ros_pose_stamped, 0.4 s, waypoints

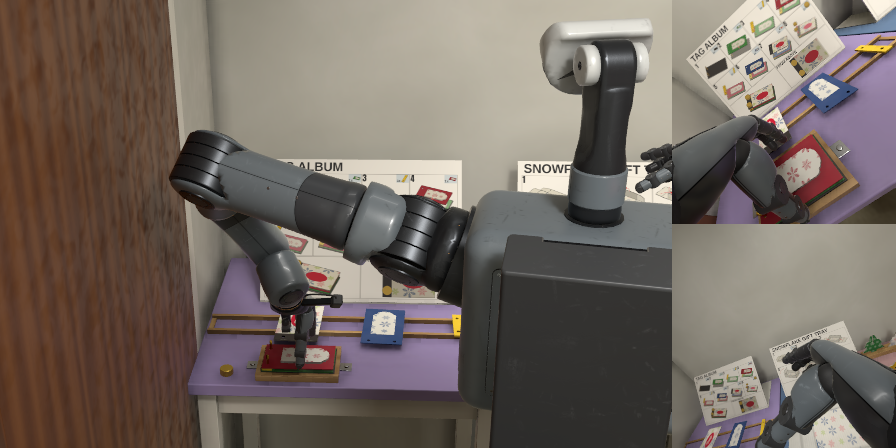R 490 -92 1213, 12 86 -50, 99 -15 -1, 96, tips 17 -13 122, 29 106 123, 6 107 125, -18 107 121. L 425 477 849, 2 0 -100, -98 -18 -2, 88, tips 16 5 123, 28 -99 125, 6 -99 125, -13 -40 67. Base. Camera -1015 39 1787, 88 23 -42, 25 -97 -1
right_pose: {position: {x: 0.4898, y: -0.0916, z: 1.2125}, orientation: {x: -0.658, y: -0.565, z: -0.375, w: 0.328}}
right_gripper: {position: 0.0960}
right_thumb: {thumb_x: 0.0168, thumb_y: -0.0127, thumb_z: 0.1219}
right_index: {index_x: 0.0291, index_y: 0.1060, index_z: 0.1235}
right_middle: {middle_x: 0.0056, middle_y: 0.1070, middle_z: 0.1246}
right_ring: {ring_x: -0.0180, ring_y: 0.1068, ring_z: 0.1211}
left_pose: {position: {x: 0.4253, y: 0.4768, z: 0.8492}, orientation: {x: -0.769, y: 0.639, z: -0.007, w: 0.005}}
left_gripper: {position: 0.0880}
left_thumb: {thumb_x: 0.0164, thumb_y: 0.0054, thumb_z: 0.1232}
left_index: {index_x: 0.0284, index_y: -0.0992, index_z: 0.1249}
left_middle: {middle_x: 0.0056, middle_y: -0.0989, middle_z: 0.1247}
left_ring: {ring_x: -0.0131, ring_y: -0.0402, ring_z: 0.0665}
base: {forward: 0.0000, left: 0.0000, turn_left: 0.000}

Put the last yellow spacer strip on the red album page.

right_pose: {position: {x: 0.4895, y: -0.0920, z: 1.2126}, orientation: {x: -0.658, y: -0.565, z: -0.375, w: 0.328}}
left_pose: {position: {x: 0.5052, y: 0.3684, z: 0.8693}, orientation: {x: -0.769, y: 0.639, z: -0.007, w: 0.003}}
left_gripper: {position: 0.0881}
left_index: {index_x: 0.0283, index_y: -0.0992, index_z: 0.1249}
left_middle: {middle_x: 0.0056, middle_y: -0.0992, middle_z: 0.1247}
left_ring: {ring_x: -0.0133, ring_y: -0.0401, ring_z: 0.0666}
